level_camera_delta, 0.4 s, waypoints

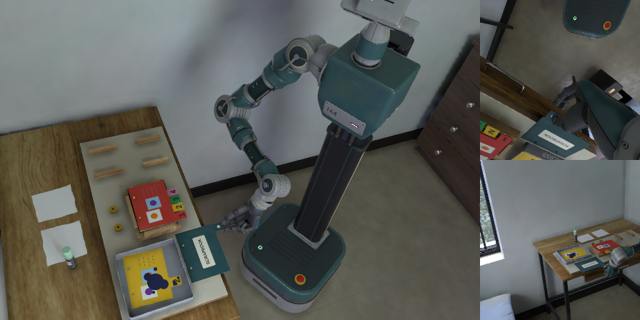R 82 1239 754, -86 38 -34, 35 93 14, 17, tips 15 31 125, 24 63 125, 6 63 125, -10 40 66, -22 39 60. Base. Camera 2010, 8 77 64, 99 -10 0

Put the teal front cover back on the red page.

R484500493500500499501t500500500i500501500m500500500r500500500l500500500 B500500500
